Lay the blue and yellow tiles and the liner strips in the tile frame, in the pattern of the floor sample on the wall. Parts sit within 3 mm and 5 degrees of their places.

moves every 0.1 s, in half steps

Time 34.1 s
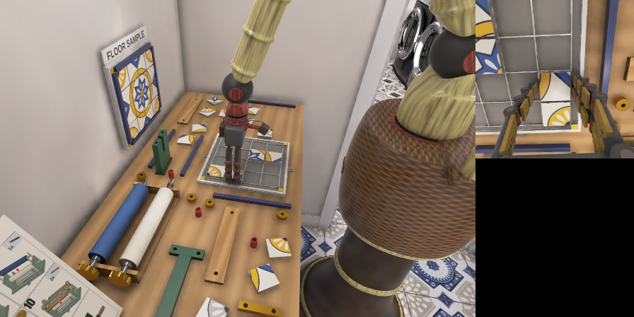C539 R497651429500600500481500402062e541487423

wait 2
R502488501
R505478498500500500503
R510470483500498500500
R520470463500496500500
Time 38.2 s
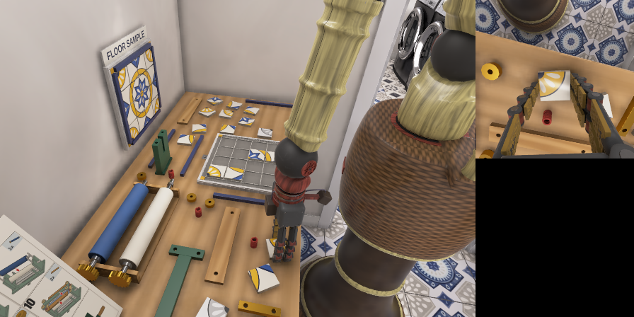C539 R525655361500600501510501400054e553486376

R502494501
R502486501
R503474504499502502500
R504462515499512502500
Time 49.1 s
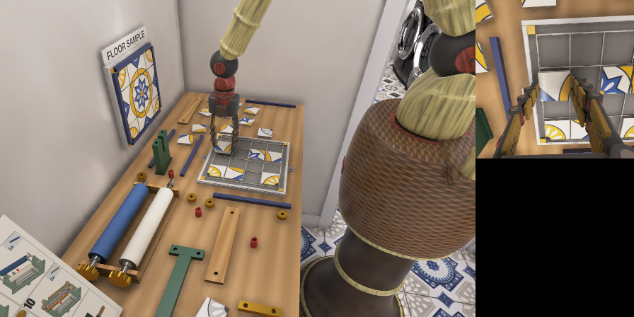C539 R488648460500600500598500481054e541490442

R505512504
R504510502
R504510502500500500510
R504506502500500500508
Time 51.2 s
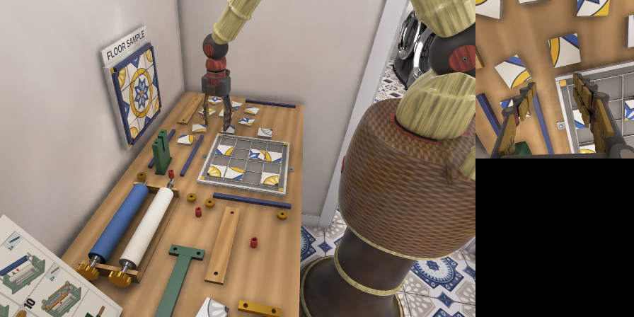C539 R479644491500600499593500464065e541497458

R472498606502518501500
R471502605502518501500
R471506605502518501500
R471508605502518501500
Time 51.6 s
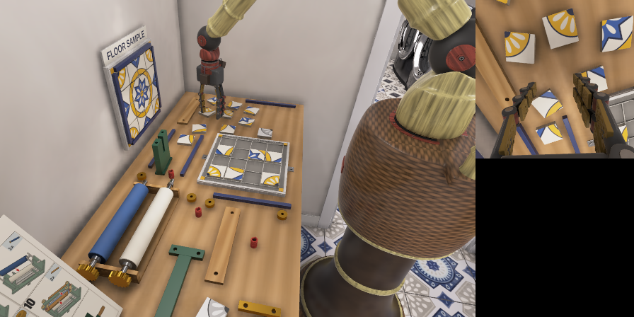C539 R472645514500600499588499452065e540509469

R473512596502518501500
R477514582502514501500
R485518555504510502500
R493516530504506502500
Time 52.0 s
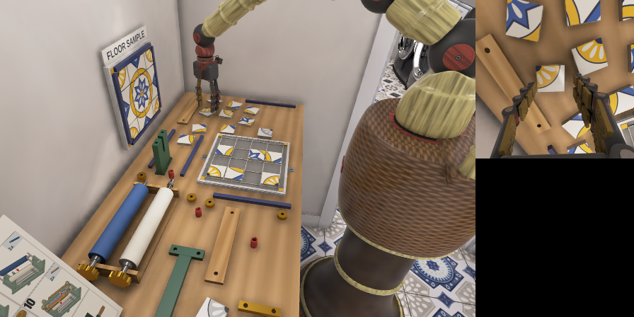C539 R467649532501600499582499443065e538523478

R498508510
hold
hold
hold
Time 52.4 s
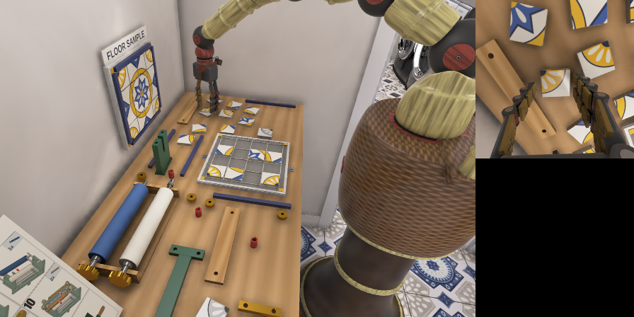C539 R467650534500600500581500442065e538525479

hold
hold
R501496494
R502496492
hold
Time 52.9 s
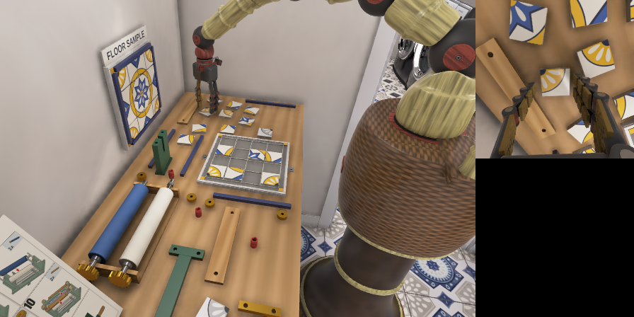C539 R466650533500600500581500442065e538525478

hold
hold
R503504499
R505512498
R505516498
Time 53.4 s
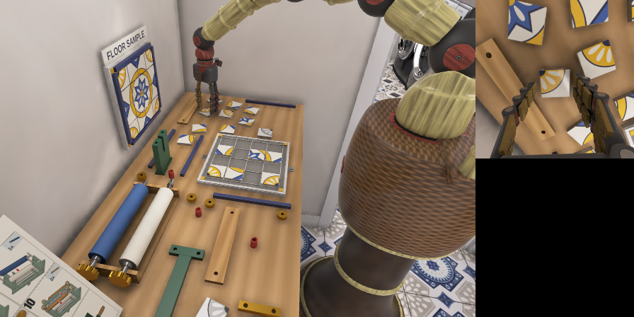C539 R467651533500600500581500442065e538526479

R503512499
R501504498
hold
R502496496499500502480
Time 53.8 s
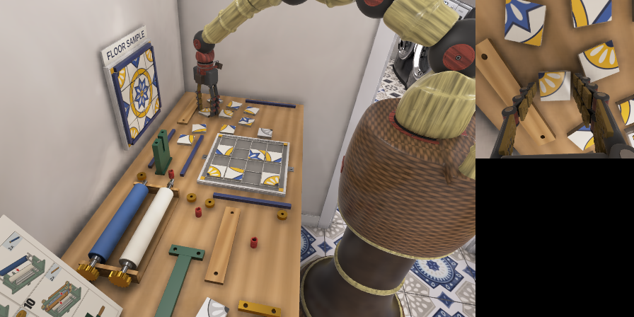C539 R467654534500600500581500442065e537528479

hold
hold
hold
hold
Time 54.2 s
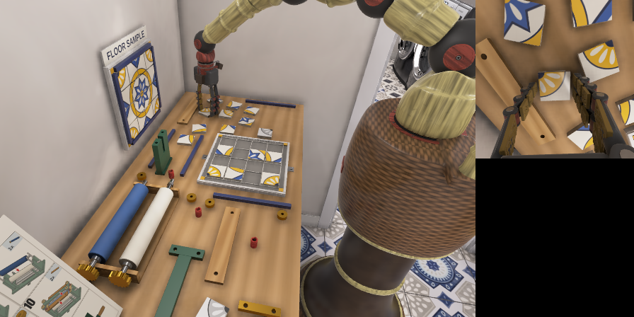C539 R467654534499600500581500442063e538528479

hold
hold
hold
hold
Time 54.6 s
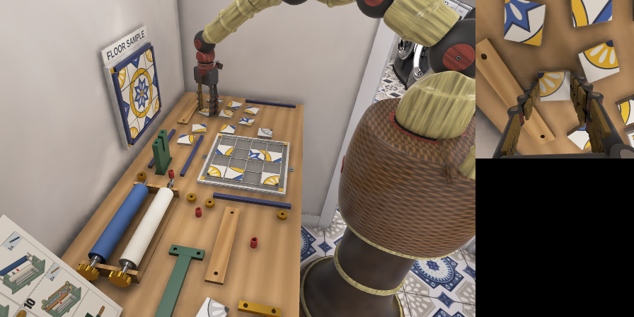C539 R467654534499600500581500442054e538528479

hold
R502494496
R502484496
R503474495
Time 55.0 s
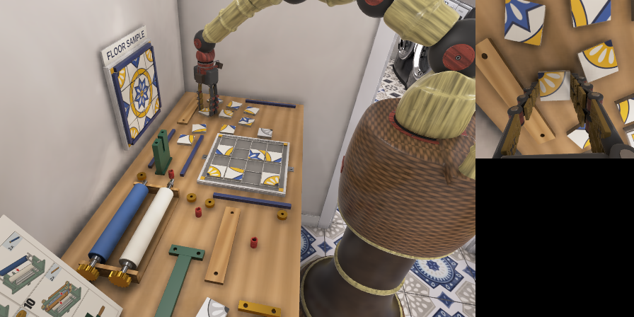C539 R467653533499600500581500442054e538527479

R510466478500496500500
R518466456501492498500
R528466431501486498500
R535470410500482500500
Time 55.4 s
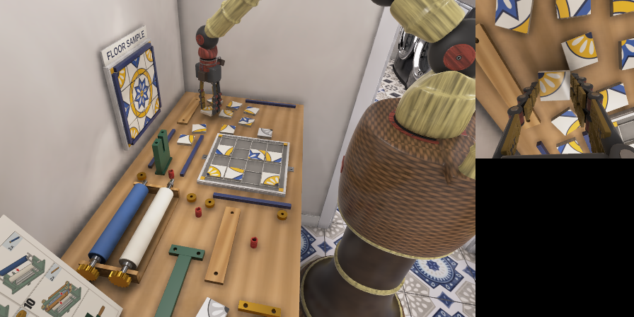C539 R471647523500600500585501448054e539516475

R540476400500480500500
R542482396498478499500
R542486396498478499500
R542490396498478499500
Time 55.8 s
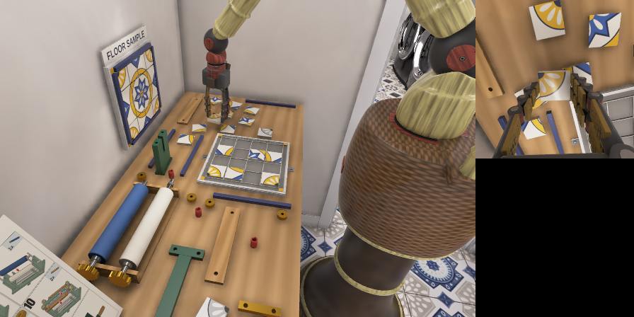C539 R480644502499600501593501462054e542501464

R543492394499478497500
R542494396499478497500
R539498406498480499500
R536504418498482499500
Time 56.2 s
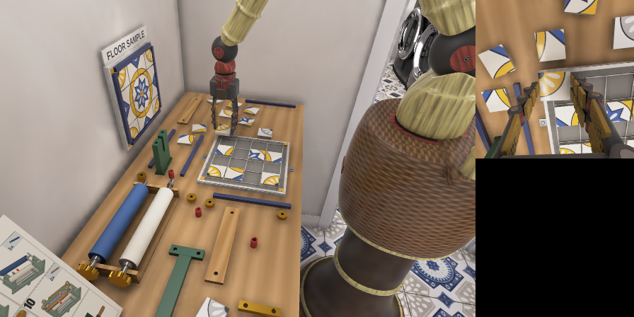C539 R488644481499600501597501477054e545492453

R525510441498488499500
R516512466498494499500
R506508487
hold
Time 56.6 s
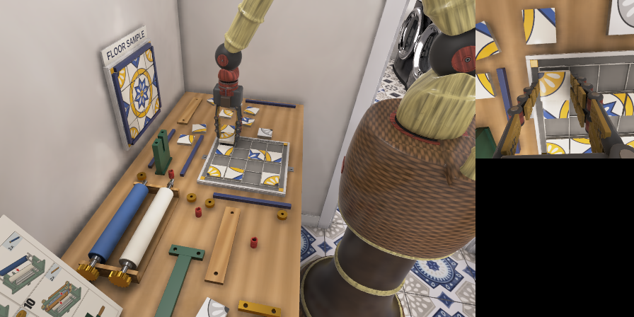C539 R490647474500600500598500481054e544491449

hold
hold
hold
hold
R504496502
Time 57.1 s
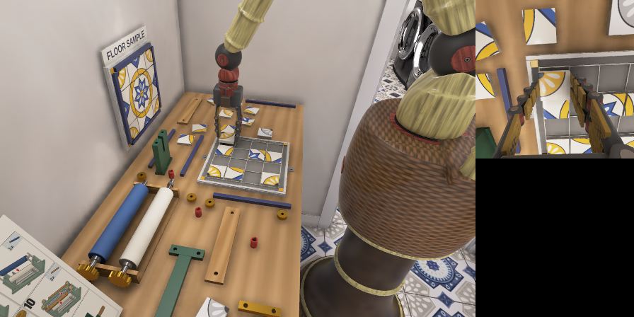C539 R490647474500600500598500481054e544491449

hold
R503496504
hold
hold
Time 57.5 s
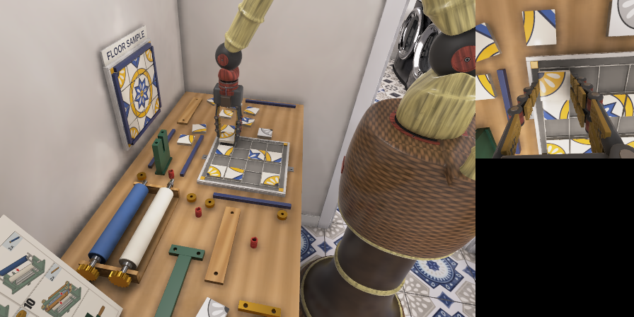C539 R490647475500600500598500481054e544491450

hold
R504508500
R504520500
R504522502
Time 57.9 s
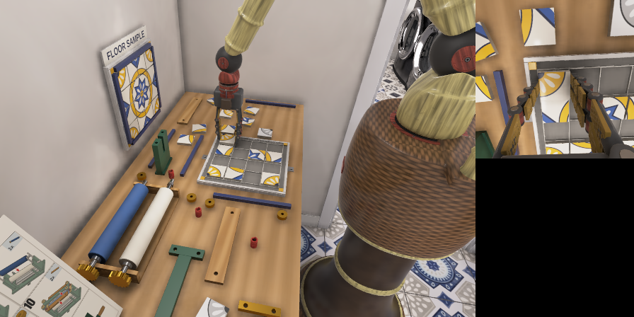C539 R491650475500600500598500481054e544493450

R502514501499500502510
R503506499500500500508
R504502500500500500500
hold
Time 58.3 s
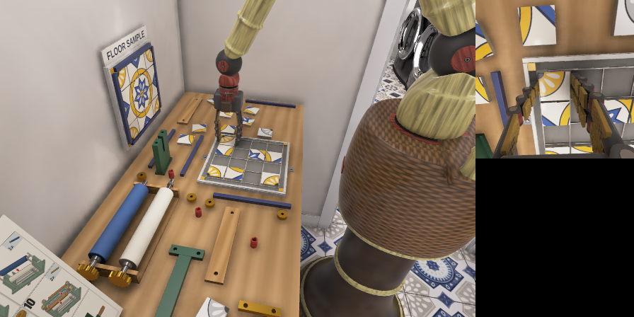C539 R491652475500600500598500481057e543494451

hold
hold
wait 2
R502488501
R503478504500500500504
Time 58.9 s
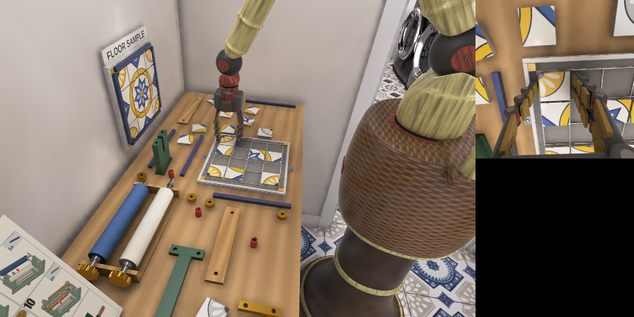C539 R491651475500600500598500481062e543494451

R503470521500502500500
R507470543500504500500
R507474574500508500500
R510482597500510500500
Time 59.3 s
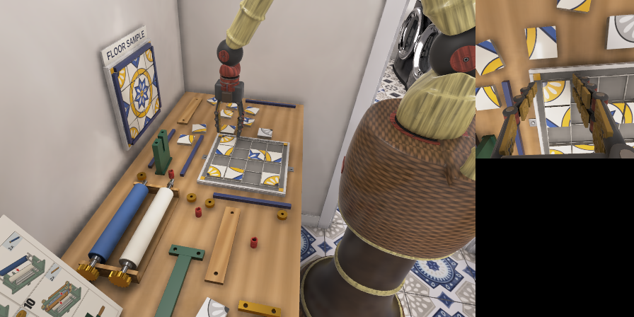C539 R491646481500600500598500479064e546491455

R508488610500512500500
R510492611500514500500
R512494612502512501500
R512494612502512501500
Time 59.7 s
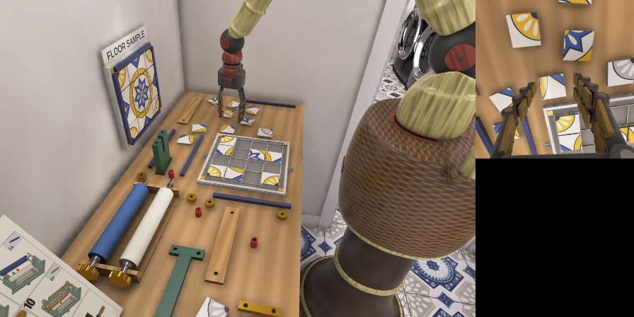C539 R493644507500600499595500469066e549496467

R510498611502512501500
R508500610502514501500
R511506609503514499500
R509508608503512499500
